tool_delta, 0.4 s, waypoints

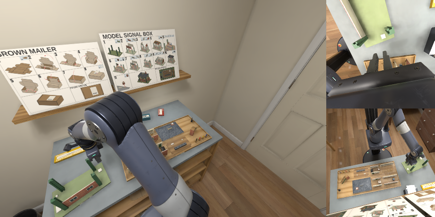R -342 605 342, 0 100 0, -59 0 81, 16. Base. Camera 755, 0 62 79, 100 0 0

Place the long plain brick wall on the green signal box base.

R367567520500500512500
